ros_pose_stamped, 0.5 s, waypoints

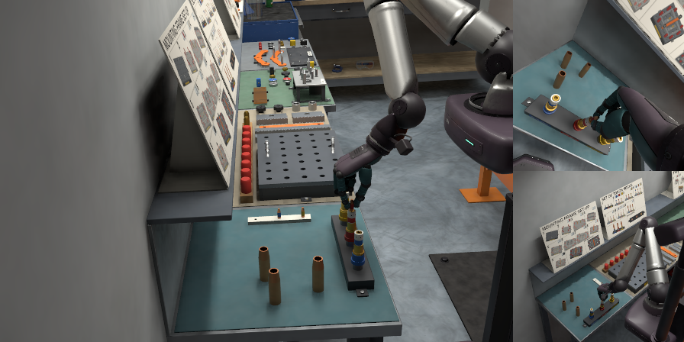R 389 38 137, 0 0 -100, 100 -7 0, 0, tips 14 37 124, 17 56 126, 6 45 70, -10 41 63, -22 40 56. Base. Camera 650 1075 753, -5 -89 -45, -100 8 -6
pose: {position: {x: 0.3893, y: 0.0381, z: 0.1371}, orientation: {x: -0.731, y: -0.682, z: -0.001, w: 0.000}}
gripper: {position: 0.0000}
thumb: {thumb_x: 0.0142, thumb_y: 0.0374, thumb_z: 0.1243}
index: {index_x: 0.0167, index_y: 0.0559, index_z: 0.1263}
middle: {middle_x: 0.0061, middle_y: 0.0448, middle_z: 0.0700}
ring: {ring_x: -0.0096, ring_y: 0.0410, ring_z: 0.0626}
little: {little_x: -0.0217, little_y: 0.0405, little_z: 0.0555}
base: {forward: 0.0000, left: 0.0000, turn_left: 0.000}

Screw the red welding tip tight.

pose: {position: {x: 0.3892, y: 0.0383, z: 0.1371}, orientation: {x: -0.731, y: -0.682, z: -0.001, w: 0.000}}
gripper: {position: 0.0062}
thumb: {thumb_x: 0.0154, thumb_y: 0.0315, thumb_z: 0.1240}
index: {index_x: 0.0167, index_y: 0.0607, index_z: 0.1260}
middle: {middle_x: 0.0061, middle_y: 0.0447, middle_z: 0.0691}
ring: {ring_x: -0.0097, ring_y: 0.0410, ring_z: 0.0627}
little: {little_x: -0.0213, little_y: 0.0405, little_z: 0.0551}
base: {forward: 0.0000, left: -0.0001, turn_left: 0.000}
